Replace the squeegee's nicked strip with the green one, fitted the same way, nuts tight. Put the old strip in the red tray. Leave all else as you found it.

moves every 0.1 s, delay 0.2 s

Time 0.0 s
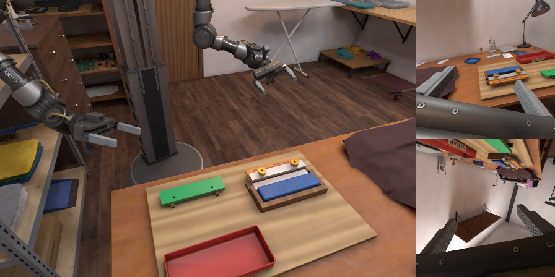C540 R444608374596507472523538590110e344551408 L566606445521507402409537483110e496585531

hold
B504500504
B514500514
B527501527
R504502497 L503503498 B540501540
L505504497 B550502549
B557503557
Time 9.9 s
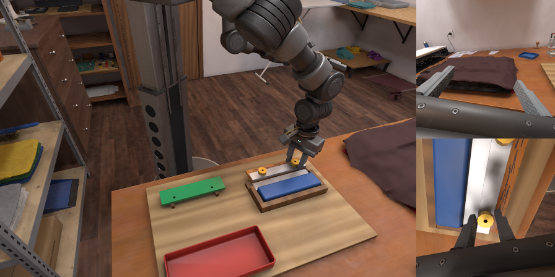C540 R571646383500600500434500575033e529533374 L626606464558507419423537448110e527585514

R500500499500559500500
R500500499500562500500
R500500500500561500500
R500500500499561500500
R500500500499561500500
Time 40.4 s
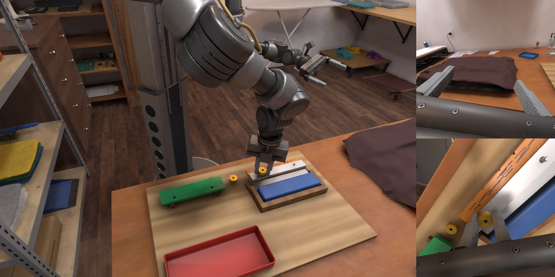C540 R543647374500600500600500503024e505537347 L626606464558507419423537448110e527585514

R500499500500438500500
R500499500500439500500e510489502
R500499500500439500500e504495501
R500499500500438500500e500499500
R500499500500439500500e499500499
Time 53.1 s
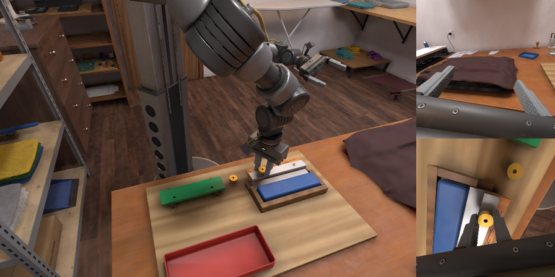C540 R543646374500600500409500542026e509531347 L626606464558507419423537448110e527585514

hold
R500500500500504500500
R500500500500525500500
R500500500500548500500
R500500500500560500500
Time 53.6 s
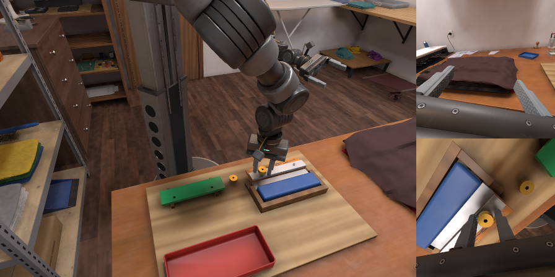C540 R543646374500600500406500535033e509532347 L626606464558507419423537448110e527585514

R500500499500561500500
R500500500500562500500
R500500500500562500500
R500500501500561500500
R500500500500562500500
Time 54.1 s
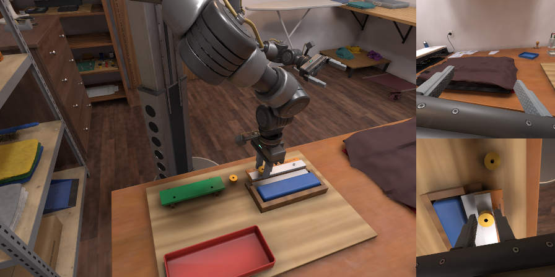C540 R543646374500600500486500599033e501540347 L626606464558507419423537448110e527585514

R500500500500561500500
R500500500500561500500
R500500500500562501500
R500500500500562501500
R501500501499561500500e492512506
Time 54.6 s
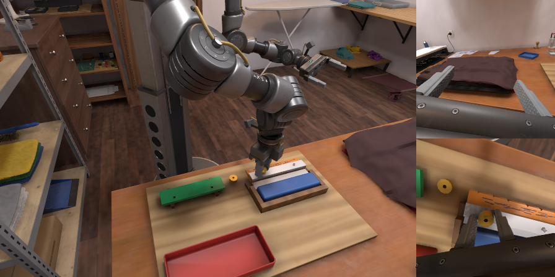C540 R543646374500600501589500545033e494548349 L626606464558507419423537448110e527585514

R500500501499562500500
R500500501500562500500
R500500500500561500500
R500500500500561500500
R500500500500561500500
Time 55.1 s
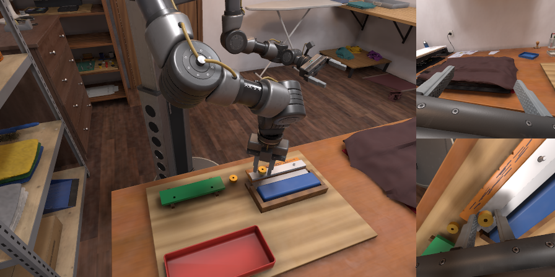C540 R543646375500600500586500448033e489555353 L626606464558507419423537448110e527585514

R500500500500562500500
R500500500500563500500
R500500500500562500500
R500500500500561500500
R500500500500562501500
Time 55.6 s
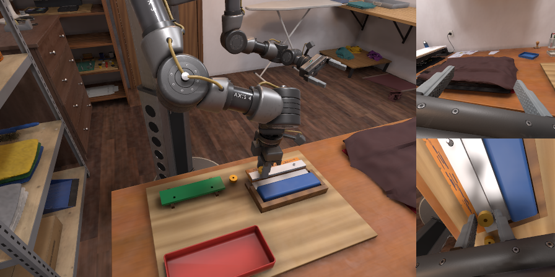C540 R543646375500600500491500400033e485563359 L626606464558507419423537448110e527585514

R500501500500557501481
R500501500499536500500
R499500500499514500500
R500499500500502500500
hold
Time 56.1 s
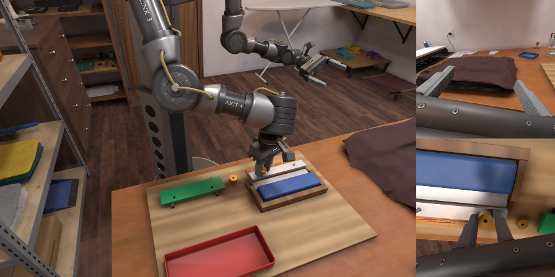C540 R543646374500600500417500445024e483567365 L626606464558507419423537448110e527585514

hold
R500499500500475500500e503492491
R500499500500450500500
R500499500500439500500
R500499501500439500500
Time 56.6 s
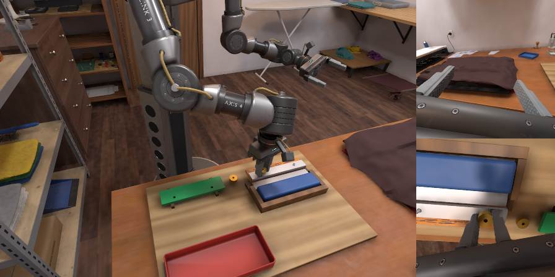C540 R543646374500600500441500419024e484564362 L626606464558507419423537448110e527585514

R500499501500438500500
R500499501501439500500
R500499500501439500500
R500499500500438500500
R500499500500439500500
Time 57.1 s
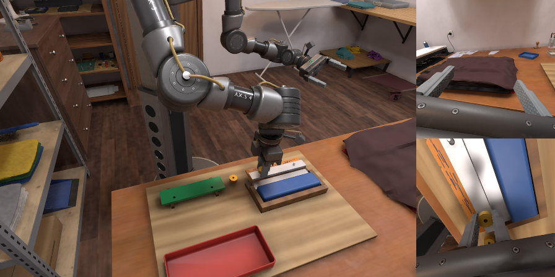C540 R543646375500600500537500407024e488558355 L626606464558507419423537448110e527585514

R500499500501439500500
R500499500500439500500
R499499500500439500500
R499499500500438500500e513483491
R499499500500438500500
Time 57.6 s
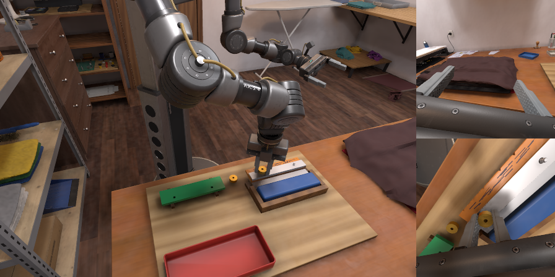C540 R543646375500600500600500492024e492551350 L626606464558507419423537448110e527585514

R500499500500439500500
R500499500500438500500
R500499500500439500500
R500499500500438500500
R500499500500438500500
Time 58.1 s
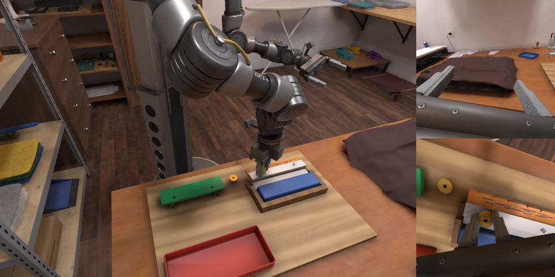C540 R543646375500600500540500591024e499543347 L626606464558507419423537448110e527585514

R500499500500439500500
R500499500500439500500
R500499500500438500500
R500499500500438500500
R500499500500442500510
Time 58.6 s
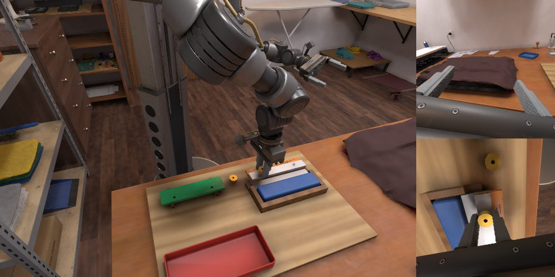C540 R543646374500600500444500583024e506535347 L626606464558507419423537448110e527585514

R500499500500464500509
hold
R500500500500498500500
R500500500500504500500
R500500500500524500500
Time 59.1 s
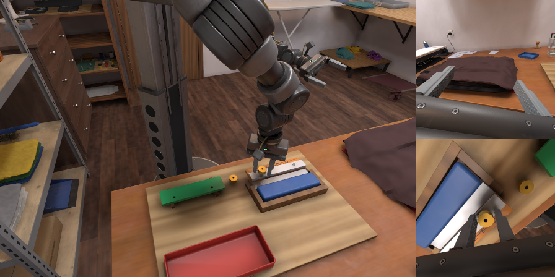C540 R543645374500600500405500530033e510531347 L626606464558507419423537448110e527585514

R500500500500546500500
R500500500500558500500
R499500500500560500500e488513499
R499500500500560500500
R500500500500559500500
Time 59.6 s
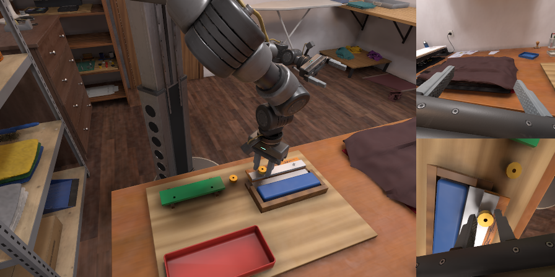C540 R543645375500600500443500582033e504536347 L626606464558507419423537448110e527585514

R500500500500559500500
R500500500500560501500
R500500500500559501500
R500500500499559500500
R500500500499560500500
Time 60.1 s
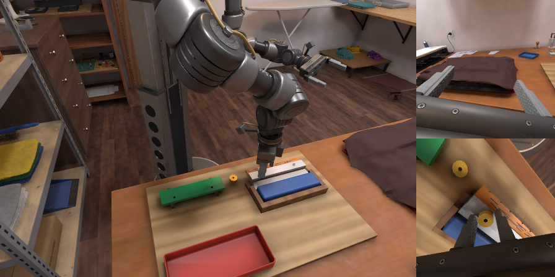C540 R543645375500600501556500583033e498544348 L626606464558507419423537448110e527585514

R500500500500560500500
R500500500500560500500
R500501500500559500500
R500500501500560500500
R500500501500559500500
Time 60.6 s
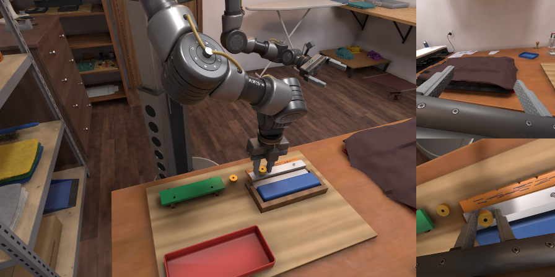C540 R543646374500600500599500489033e491552351 L626606464558507419423537448110e527585514

R500500501500560500500
R500500500500559500500
R500500500500560501500e495510509
R500500500500559501500
R500500500500559500500
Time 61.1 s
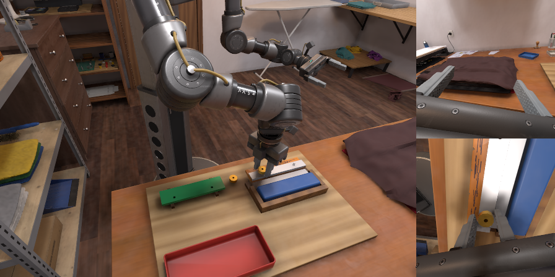C540 R543645375500600500546500411033e487559355 L626606464558507419423537448110e527585514

R500501500499560500500
R500500500499560500500
R500500500500555500481
R500500501500536500500
R500500500
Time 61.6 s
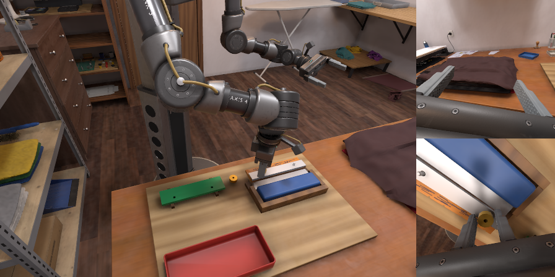C540 R543646374500600500443500418033e483565362 L626606464558507419423537448110e527585514

hold
hold
hold
R500499500500475500500
R500499500500451500500
R500499500500439500500
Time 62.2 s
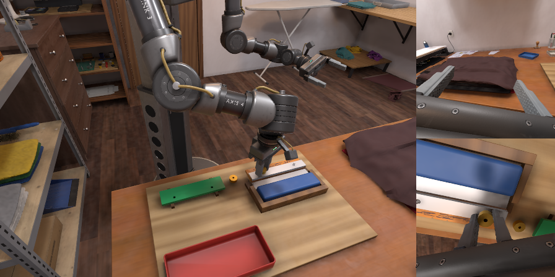C540 R542646375500600500429500429026e484565362 L626606464558507419423537448110e527585514

R500499500500439500500
R500499500500439500500
R500499500500440500500
R500500500500439500500e509485487
R500500500500438500500
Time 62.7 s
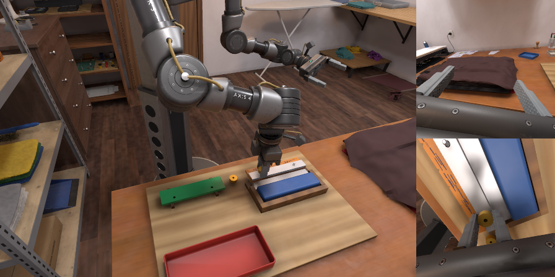C540 R542646375500600500530500405026e487559356 L626606464558507419423537448110e527585514

R500500500501438500500
R500500500501439500500
R500500500500439500500
R500500500500439500500
R500500500500439500500
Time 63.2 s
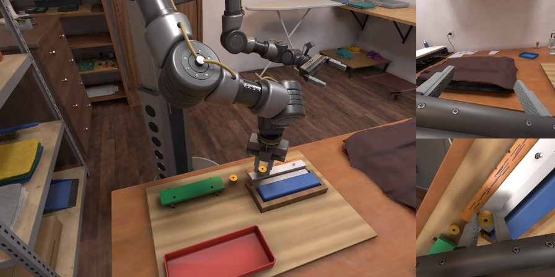C540 R543646374500600500599500486026e492551350 L626606464558507419423537448110e527585514

R500500500500439500500
R500500500500439500500
R500500500500439500500
R500500500500439500500
R500500500500438500500e515482497
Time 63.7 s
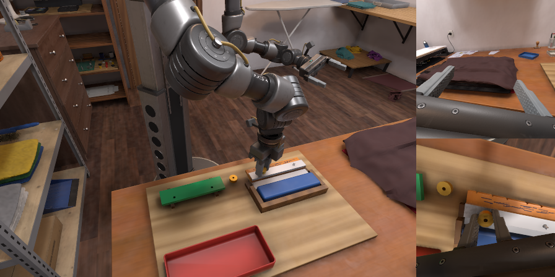C540 R543645374500600500556500583026e498544347 L626606464558507419423537448110e527585514

R500500500500438500500
R500500500500439500500
R500500500500439500500
R500499500500442500500
R500497500500463500500
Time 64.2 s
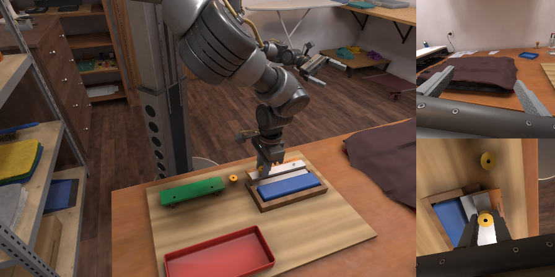C540 R543645375500600500442500581026e505535347 L626606464558507419423537448110e527585514

R500494500500487500500
R500487500
R500482500
R500486500500500500500
hold
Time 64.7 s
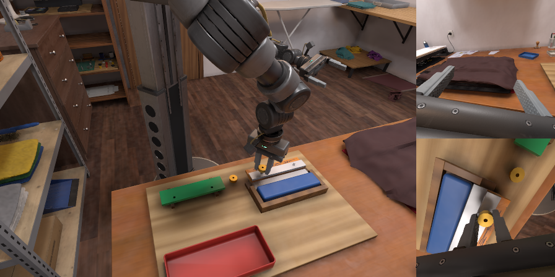C540 R543642375500600500418500558026e508530345 L626606464558507419423537448110e527585514

hold
hold
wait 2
R500501500
hold
hold
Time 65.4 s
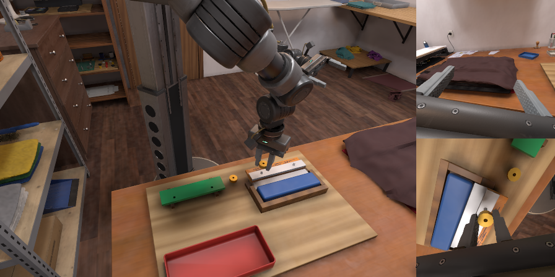C540 R543639375500600500418500558026e507529344 L626606464558507419423537448110e527585514

hold
R489499491500518500500
R478499482500537500500
R470500476501549500500
R469501475500553500500
R471504477500555500500
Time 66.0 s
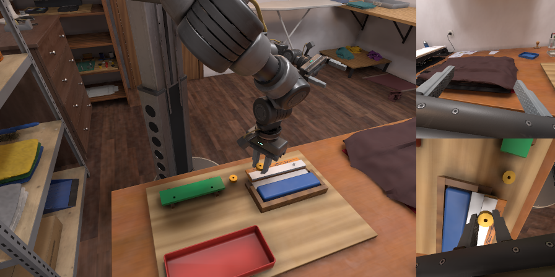C540 R537639370500600500443500582026e498531339 L626606464558507419423537448110e527585514

R477509481500555500500
R485516487500556500500
R491523493500555500500e485519506
R495527497500552500500
R499526499499545500500
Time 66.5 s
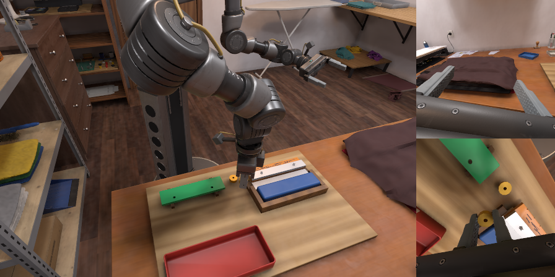C540 R524646360500600501548500588026e482539335 L626606464558507419423537448110e527585514

R500520500499528500500
R500513501500511500500
R501507500
R500504500500500500510
hold
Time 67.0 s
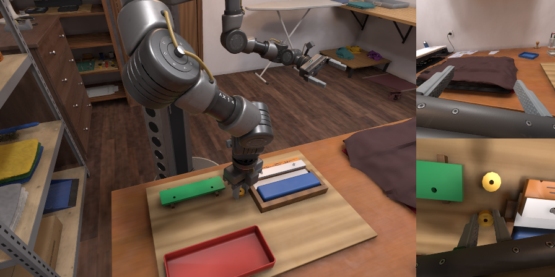C540 R524655360500600500581500559026e481546340 L626606464558507419423537448110e527585514

hold
hold
hold
hold
R500482500
R502466501500502500503
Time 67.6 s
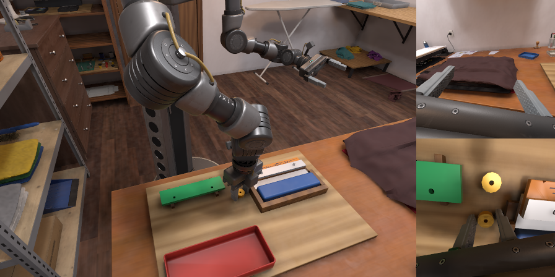C540 R524656360500600500581500559036e481546340 L626606464558507419423537448110e527585514

R510460505501516497500
R519464512503533495500
R527478517506547493500
R532492520509555492500
R534499522511559492500e497518512
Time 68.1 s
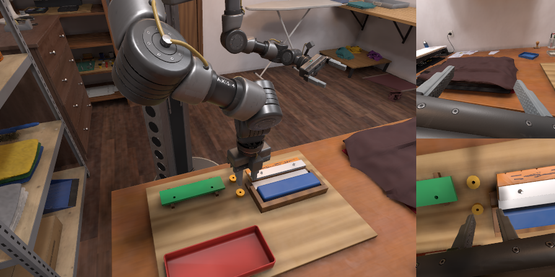C540 R533639365509600504599490511039e478542336 L626606464558507419423537448110e527585514

R534499521513558493500
R534499521515558493500
R533500521517556494500
R529502519517550495500
R523504514515539497500
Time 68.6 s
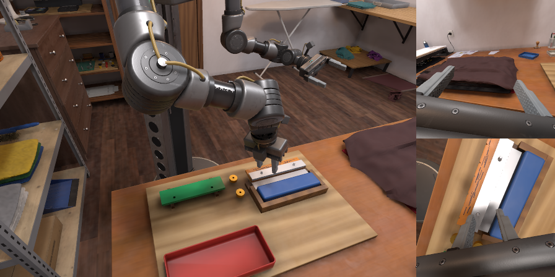C540 R551639376529595510557492418039e476553344 L626606464558507419423537448110e527585514

R513504508509523498500
hold
hold
hold
R503508500
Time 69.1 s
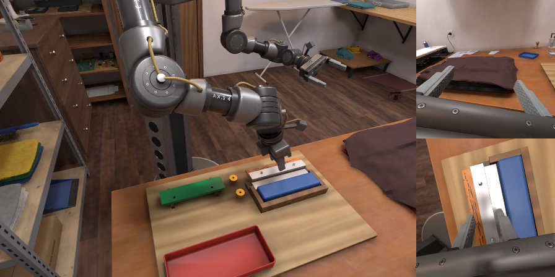C540 R556641379534593511531500405039e475559350 L626606464558507419423537448110e527585514

R506517501500500500500
R506517502
R504512502
R502507501
R501504501500500500477
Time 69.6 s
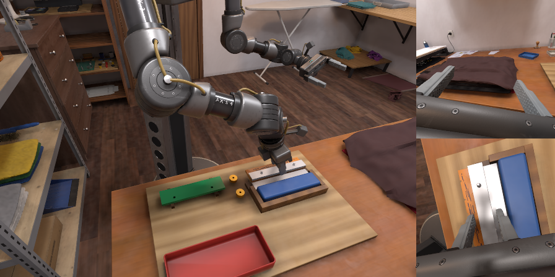C540 R558647379534593511531500405039e477560353 L626606464558507419423537448110e527585514

hold
hold
hold
hold
hold
R500484499
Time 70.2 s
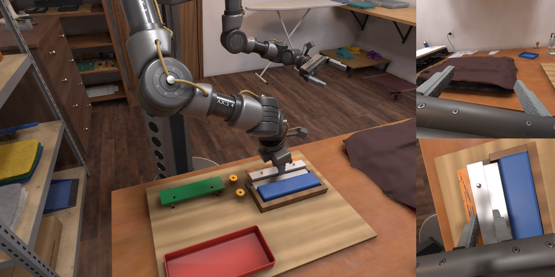C540 R558648379534593511531500405027e478561353 L626606464558507419423537448110e527585514

R501470494e499488485
R509472474e505482482
R516483454e513480484
R521492441
R522499439
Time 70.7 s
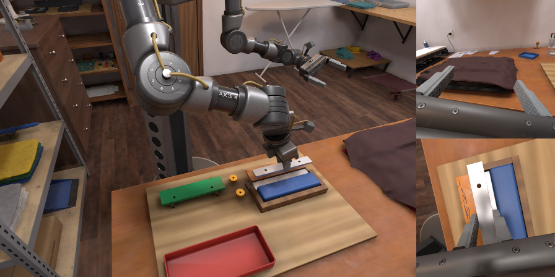C540 R561638369534593511531500405027e480555347 L626606464558507419423537448110e527585514

R519513446
R515526457500500500500
R509535474
R504535490
R500528500
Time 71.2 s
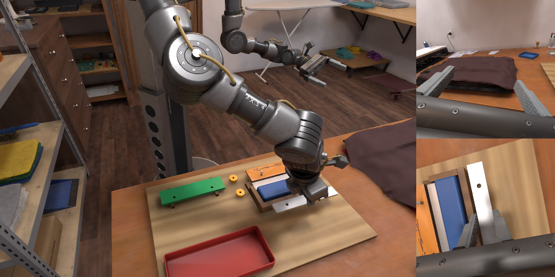C540 R570647344534593513531502405027e496549351 L626606464558507419423537448110e527585514

R499516501
R499507500
R500504499499500500512
R500502500
hold
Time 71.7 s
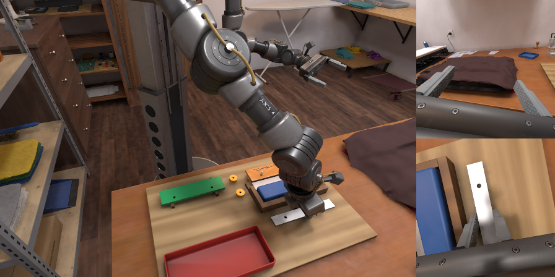C540 R570655344534593512531501405027e506550361 L626606464558507419423537448110e527585514

hold
hold
hold
R499486501
R499471502501500500522
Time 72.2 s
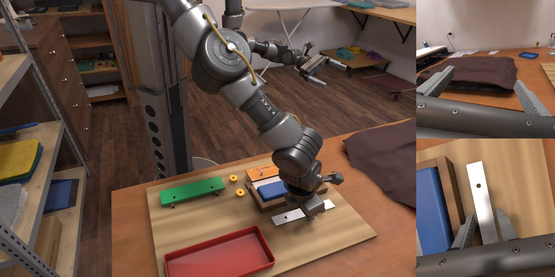C540 R570655345533594511531501405039e505551361 L626606464558507419423537448110e527585514

R495463509
R490464521500500500500
R484473536e461510487
R479487550
R476498558
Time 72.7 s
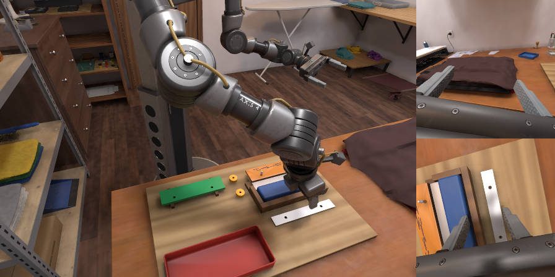C540 R565639355533594511531500405061e485552347 L626606464558507419423537448110e527585514

R475500559
R479503548
R484507537
R491507521500501499500
R497504509
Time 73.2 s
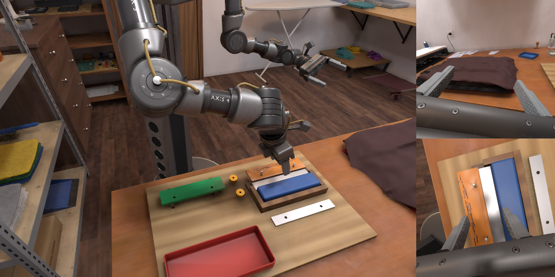C540 R555641380534594511531500405061e473561352 L626606464558507419423537448110e527585514

R500501501500500500500
R500500500
hold
R502509501
R506520502
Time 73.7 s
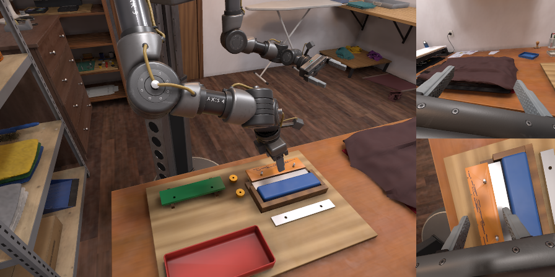C540 R554641381534593511530500405061e472562353 L626606464558507419423537448110e527585514

R507522502
R506516501
R503509501
R501504501500500500477
R500502501
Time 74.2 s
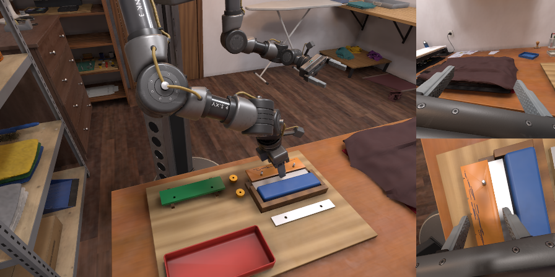C540 R557650382534593511530500405061e475564357 L626606464558507419423537448110e527585514

hold
hold
hold
hold
R500484500
R498469497
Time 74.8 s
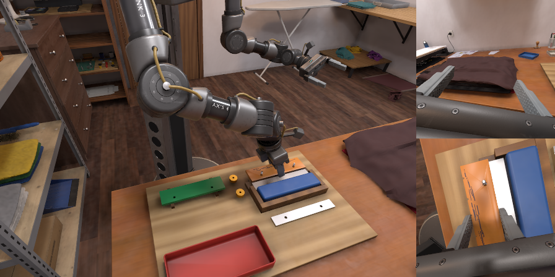C540 R557650382534593511531500405049e476565357 L626606464558507419423537448110e527585514

R486466484e485486477
R471474470e472483471
R461485459e461481470
R456495456
R454499454
